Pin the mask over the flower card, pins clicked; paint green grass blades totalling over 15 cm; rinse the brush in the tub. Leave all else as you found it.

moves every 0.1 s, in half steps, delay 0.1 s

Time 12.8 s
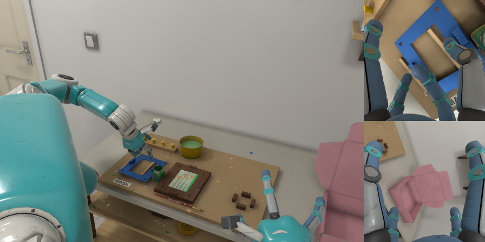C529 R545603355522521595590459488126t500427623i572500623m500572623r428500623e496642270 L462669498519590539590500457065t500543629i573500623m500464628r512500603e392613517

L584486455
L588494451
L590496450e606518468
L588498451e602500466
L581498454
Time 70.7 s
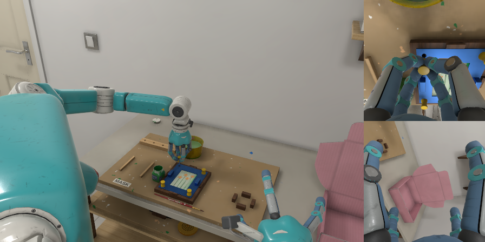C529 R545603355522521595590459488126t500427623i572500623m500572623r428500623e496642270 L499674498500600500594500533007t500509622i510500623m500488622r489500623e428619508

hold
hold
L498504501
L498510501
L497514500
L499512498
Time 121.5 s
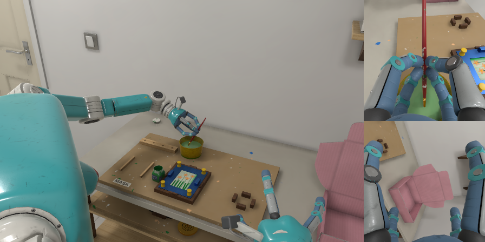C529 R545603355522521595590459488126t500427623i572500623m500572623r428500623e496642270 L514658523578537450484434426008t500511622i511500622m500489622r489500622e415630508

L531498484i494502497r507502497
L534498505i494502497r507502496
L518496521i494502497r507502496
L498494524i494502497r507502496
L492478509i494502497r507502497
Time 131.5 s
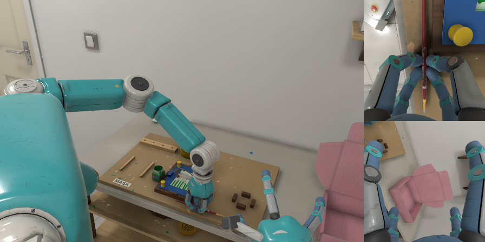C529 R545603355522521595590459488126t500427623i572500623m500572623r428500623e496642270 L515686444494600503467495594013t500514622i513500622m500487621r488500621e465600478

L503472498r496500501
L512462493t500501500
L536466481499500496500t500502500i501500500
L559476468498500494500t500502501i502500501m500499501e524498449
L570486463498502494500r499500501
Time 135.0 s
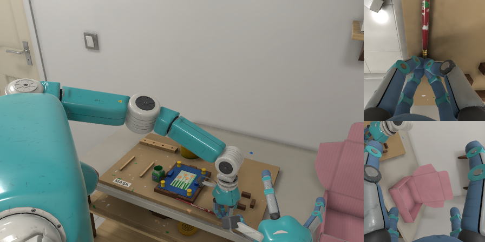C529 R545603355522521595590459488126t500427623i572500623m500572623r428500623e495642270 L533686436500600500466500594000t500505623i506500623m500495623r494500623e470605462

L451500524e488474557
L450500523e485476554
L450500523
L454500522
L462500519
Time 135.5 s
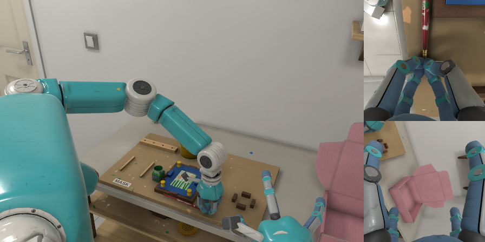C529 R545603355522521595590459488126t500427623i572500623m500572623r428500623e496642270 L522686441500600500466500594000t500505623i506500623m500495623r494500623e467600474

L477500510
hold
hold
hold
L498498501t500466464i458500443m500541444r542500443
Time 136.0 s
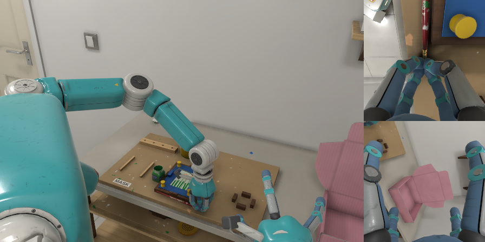C529 R545603355522521595590459488126t500427623i572500623m500572623r428500623e496642270 L517686443500600500466500594000t500505623i506500623m500495623r494500623e465599479

L498496501t500483484i473500472m500527473r528500472
Lt500510497i501500494m500498494r500500494
L499494498t500521500i521500500m500479500r479500500
L499490498t500521502i524500501m500476501r476500501
L500482500t500514503i520500503m500480503r478500503
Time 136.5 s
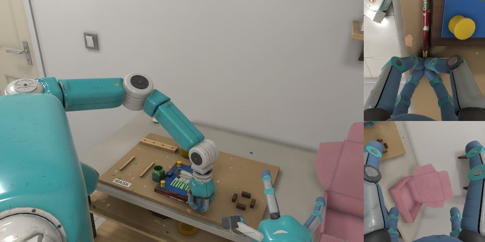C529 R545603355522521595590459488126t500427623i572500623m500572623r428500623e496642270 L517685444500600500466500594010t500513621i510500620m500490620r491500620e464599479

L500464500i508500502m500492502r491500502
L497442500t500501500i501500501m500499501r499500501
L487418500500500493500
Re499500498 L474404499501500484500r502500500e474424539
L458414501502500473500i499500500
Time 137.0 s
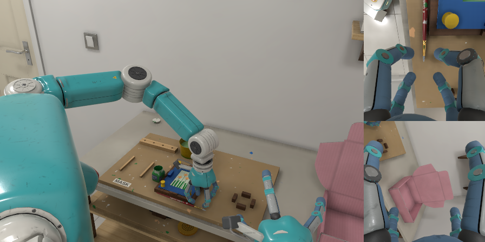C529 R545603355522521595590459488126t500427623i572500623m500572623r428500623e496642270 L516673444502600500466501594040t500527623i527500623m500473623r472500623e463591483

L447434500502500466500
L440446497500500463500
L442452496499500466500
L454462495498500471500
L468472497499500478500
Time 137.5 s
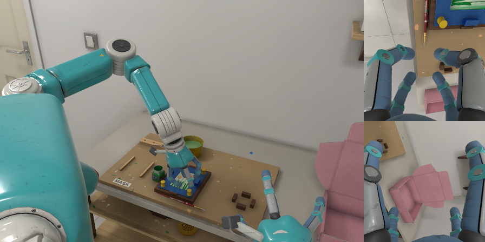C529 R545603355522521595590459488126t500427623i572500623m500572623r428500623e496642269 L504655444532595501467509594040t500527623i527500623m500473623r473500623e450574496

L483484498
hold
L499498498
hold
hold
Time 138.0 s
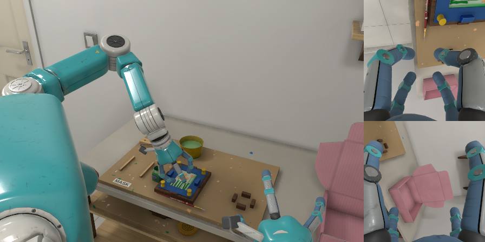C529 R545603355522521595590459488126t500427623i572500623m500572623r428500623e496642269 L500652443541591501468513594040t500527623i527500623m500473623r473500623e446573499

hold
hold
hold
hold
hold
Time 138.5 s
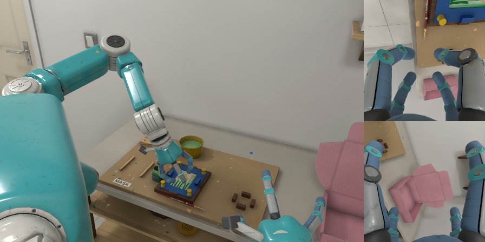C529 R545603355522521595590459488126t500427623i572500623m500572623r428500623e496642269 L500652443540592501468513594040t500527623i527500623m500473623r473500623e446573499

hold
hold
hold
hold
hold
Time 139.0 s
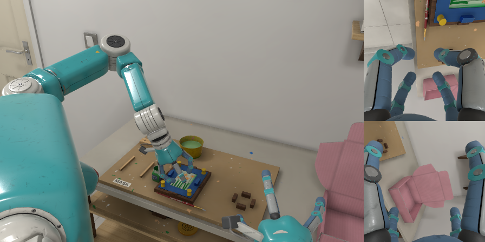C529 R545603355522521595590459488126t500427623i572500623m500572623r428500623e496642269 L500652443540592501468513594040t500527623i527500623m500473623r473500623e446573499

hold
hold
hold
hold
hold
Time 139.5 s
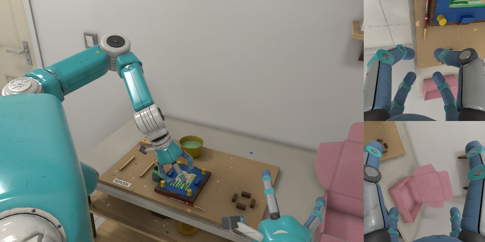C529 R545603355522521595590459488126t500427623i572500623m500572623r428500623e496642269 L500652443540592501468513594040t500527623i527500623m500473623r473500623e446573499

done
